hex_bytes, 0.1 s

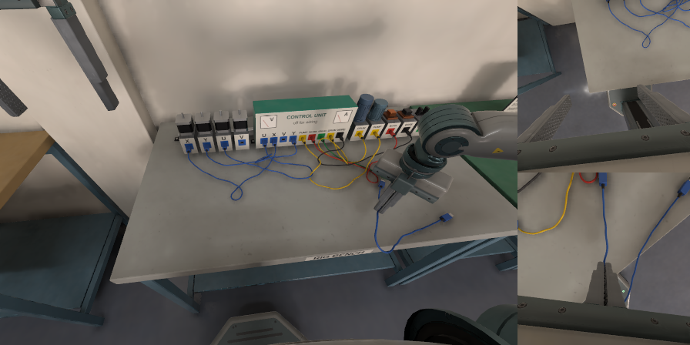R 328 478 295, 4 100 4, 73 0 -69, 2. L -302 170 290, 0 100 0, 99 0 12, 128. Base. Camera 593, 0 75 66, 100 0 0

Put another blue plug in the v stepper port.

78B7D48537FC7FD838FFF800800800800800800000800800800
